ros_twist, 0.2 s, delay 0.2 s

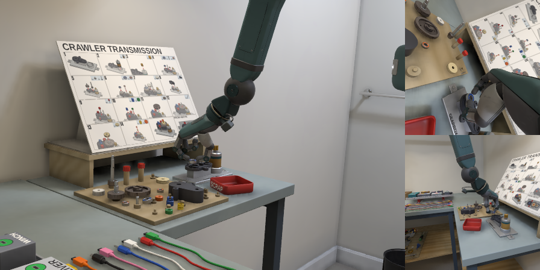R 628 -90 53, 7 -24 -97, 99 14 3, 8, tips 18 30 107, 18 62 108, 6 45 63. Base. Camera 125 1036 336, 39 -91 -17, -92 -40 5

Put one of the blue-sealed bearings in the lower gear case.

twist: {linear: {x: 0.001, y: -0.007, z: -0.002}, angular: {x: 0.00, y: 0.00, z: -0.02}}
gripper: {position: 0.000}
thumb: {thumb_x: 0.000, thumb_y: 0.000, thumb_z: 0.000}
index: {index_x: 0.000, index_y: 0.000, index_z: 0.000}
middle: {middle_x: 0.000, middle_y: 0.000, middle_z: 0.000}
cmd_vel: {linear: {x: 0.000, y: 0.000}, angular: {z: 0.00}}
